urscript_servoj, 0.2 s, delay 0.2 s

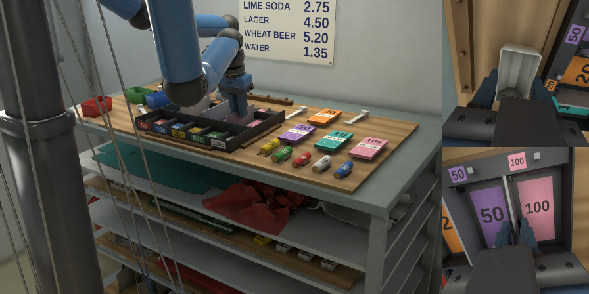R joints -18 5 99 -3 -95 17, 482 -97 62, 17 0 -99, 0 -100 0, 20. L joints -15 44 38 0 -82 -74, 649 59 64, 0 0 -100, -100 -1 0, 57. Torso joints 797. Base. Camera -600 -883 514, 72 58 -39, 61 -79 -5
servoj([-0.3140, 0.0793, 1.7345, -0.0509, -1.6522, 0.3030]) # right
rq_move(202) # right
servoj([-0.2694, 0.7736, 0.6613, -0.0008, -1.4346, -1.2899]) # left
rq_move(100) # left
set_torso([0.797])
set_base([0.000, 0.000, 0.0000])

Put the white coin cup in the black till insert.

servoj([-0.2153, 0.1045, 1.8552, -0.0381, -1.8124, 0.2271]) # right
rq_move(93) # right
servoj([-0.2947, 0.6893, 1.0230, -0.0015, -1.7095, -1.2557]) # left
rq_move(111) # left
set_base([0.000, 0.000, 0.0003])
